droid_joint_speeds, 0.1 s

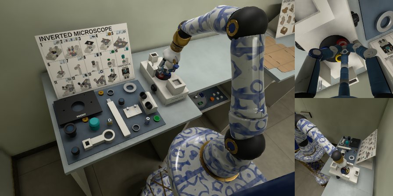R joints 6 34 -5 96 19 50 -61, 562 -30 113, 8 19 -98, 77 61 18, 13, tips 0 -13 146, 14 7 148, -12 9 147. Torso joints 578. Base. Camera 14 436 754, 50 -37 -78, -44 -89 14

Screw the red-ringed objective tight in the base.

[-0.33, 0.06, -0.45, -0.04, 0.30, 0.11, 1.89, 0.93, 0.000, 0.000, 0.000, 0.000, 0.000, 0.000, -0.001, -0.010, -0.008, 0.000, 0.000, 0.000, 0.00]
